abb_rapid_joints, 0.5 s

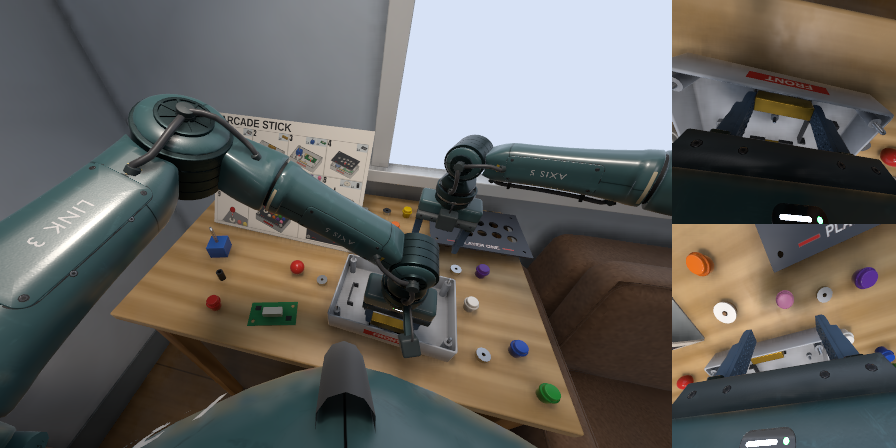R joints 94 42 -105 92 -88 77 70, 498 -209 92, 0 0 -100, -35 -94 0, 77. L joints 97 -8 -117 96 -90 62 -93, 339 -97 36, 8 0 -100, 28 96 2, 69. Torso joints 360. Base. Camera 112 2 512, 72 2 -69, 3 -100 0
T_ROB_R: MoveAbsJ [93.7,41.7,-105.1,92.4,-87.7,77.1,70.2], vmax, fine, tool0;
T_ROB_R: g_MoveTo 77.4;
T_ROB_L: MoveAbsJ [97.3,-8.3,-117.1,95.6,-89.7,62.4,-92.9], vmax, fine, tool0;
T_ROB_L: g_MoveTo 69.4;
Set_torso [360.1];
Set_base [0.0,0.0,0.0];

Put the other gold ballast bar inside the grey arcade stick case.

T_ROB_L: MoveAbsJ [96.6,-8.6,-117.1,95.0,-89.3,62.4,-93.3], vmax, fine, tool0;
T_ROB_L: g_MoveTo 58.0;
Set_base [-0.1,0.1,0.0];
